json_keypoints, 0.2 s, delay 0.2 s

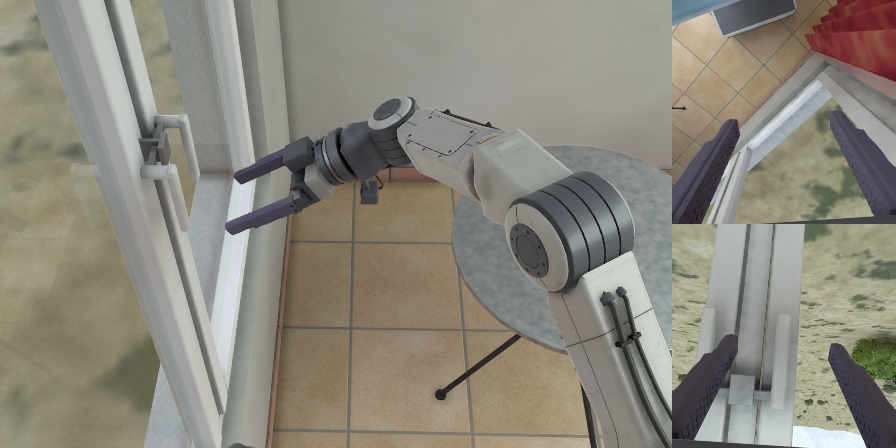R 906 -361 1294, 76 39 -52, -45 89 1, 80. L 532 114 1482, 0 0 -100, 22 98 0, 80. Camera 427 197 2082, 33 -56 -76, -87 -49 -2
{"right": {"points": [815.2, -407.7, 1356.9, 928.9, -405.3, 1293.9, 883.5, -316.2, 1294.9]}, "left": {"points": [532.2, 113.5, 1602.3, 542.8, 162.6, 1482.4, 520.9, 65.0, 1482.2]}}

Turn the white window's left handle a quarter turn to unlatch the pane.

{"right": {"points": [821.8, -405.4, 1352.0, 936.8, -401.7, 1291.5, 890.7, -313.0, 1291.9]}, "left": {"points": [532.3, 112.7, 1602.3, 542.9, 161.7, 1482.3, 521.0, 64.1, 1482.2]}}
